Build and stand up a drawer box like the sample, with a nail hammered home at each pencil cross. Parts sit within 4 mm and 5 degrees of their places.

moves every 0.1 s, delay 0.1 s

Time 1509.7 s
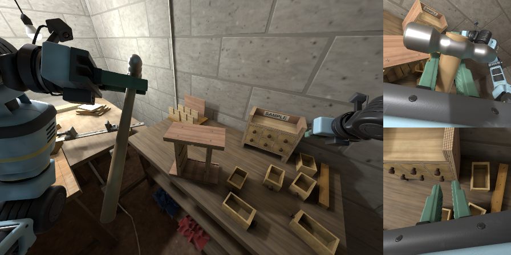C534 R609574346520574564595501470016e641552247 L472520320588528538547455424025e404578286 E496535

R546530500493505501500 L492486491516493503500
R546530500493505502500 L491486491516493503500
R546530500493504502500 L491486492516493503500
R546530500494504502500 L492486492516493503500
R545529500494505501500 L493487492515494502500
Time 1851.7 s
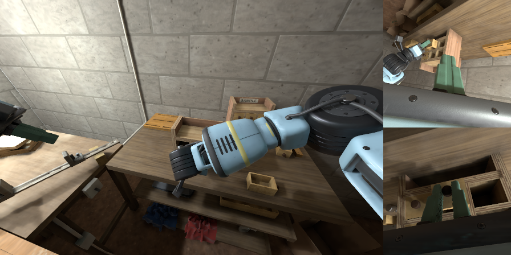C534 R500607341514579560403500524015e561530302 L403558321564572527461500592000e360569248 E499535

R502500505
R501500506
R501500506
R501500505
R501500505
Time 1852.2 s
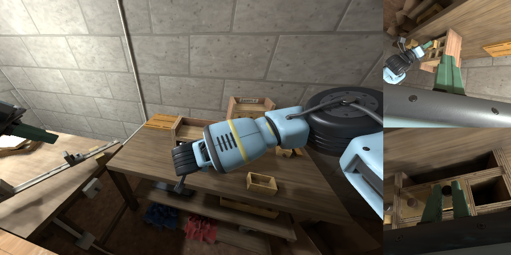C534 R501607343514579560403500524015e562530302 L403558321564572527462500592000e360569248 E499535

R501500506
R501500506
R501500505
R502500505
R502500506
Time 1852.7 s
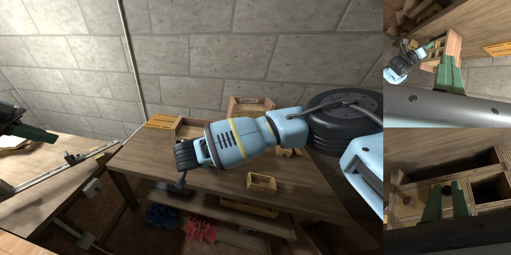C534 R501607346514579560403500524015e562531302 L403558321564572527462500592000e360569248 E499535

R501500505
hold
hold
R500500500500500500520
hold
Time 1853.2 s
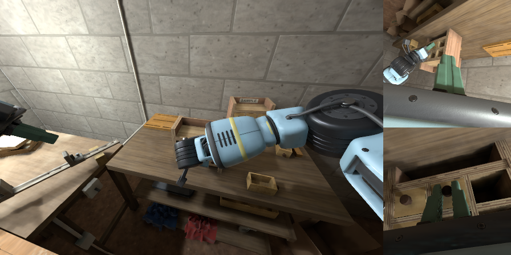C534 R502607348514579560403500524016e563531302 L403558321564572527462500592000e360569248 E499535

hold
hold
hold
hold
R499492494
R497483487
